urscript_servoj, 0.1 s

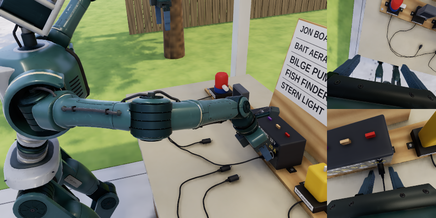R joints 100 44 -119 75 -98 46 -137, 650 -321 909, 50 -3 -87, -6 -100 0, 38. L joints 138 27 -123 70 -49 99 -147, 501 208 1212, 0 0 -100, 0 -100 0, 110. Torso joints 380. Base. Camera 186 -929 1496, 21 84 -50, 96 -28 -7
servoj([1.7411, 0.7606, -2.0785, 1.3155, -1.7091, 0.8065, -2.3953]) # right
rq_move(166) # right
servoj([2.4139, 0.4782, -2.1464, 1.2194, -0.8548, 1.7296, -2.5605]) # left
rq_move(0) # left
set_torso([0.380])
set_base([0.000, 0.000, 0.0000])

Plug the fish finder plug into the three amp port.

servoj([1.8131, 0.7983, -2.0863, 1.4644, -1.7641, 0.8681, -2.2855]) # right
set_base([0.000, 0.000, 0.0001])
